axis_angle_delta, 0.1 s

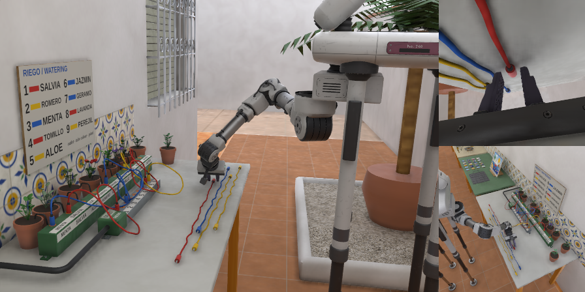R 670 -240 22, 14 -70 -70, 98 20 -1, 26. Base. Camera 89 1435 592, 31 -92 -23, -95 -32 2

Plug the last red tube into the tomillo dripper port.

position: 0.1 -0.2 -0.7; rotation: 0.47 0.54 -0.70 0.3
